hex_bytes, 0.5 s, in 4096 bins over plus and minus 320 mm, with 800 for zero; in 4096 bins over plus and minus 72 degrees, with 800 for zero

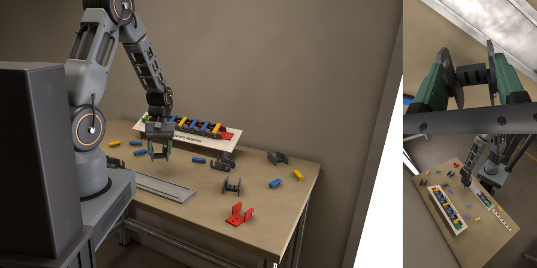R -134 391 941, 1 98 -22, -96 -5 -27, 55. Base. Camera 489, 1 33 95, 100 -3 0

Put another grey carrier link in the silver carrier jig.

73CA6E80B8C58423F8834800800800
